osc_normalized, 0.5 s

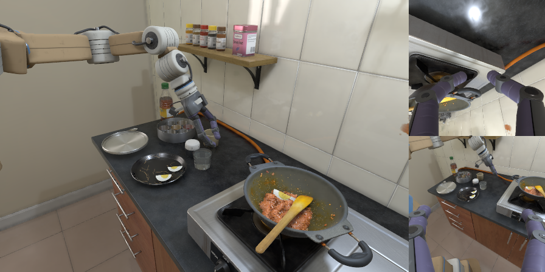R 279 -17 429, 15 93 -35, 97 -20 -13, 126, tips 0 -74 146, 0 74 147. L 491 481 219, 51 -5 -86, 18 98 5, 28, tips 0 23 146, 0 -22 147. Camera 555 -141 557, -13 87 -47, 99 15 1

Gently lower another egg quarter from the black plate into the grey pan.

[-0.001, 0.003, 0.000, 0.000, 0.000, 0.000, -1.00, 0.000, 0.000, 0.000, 0.000, 0.000, 0.000, -0.496, 0.350, -0.399, -0.054, 0.122, 0.315, 0.55, 0.000, 0.000, 0.000, 0.000, 0.000, 0.000]
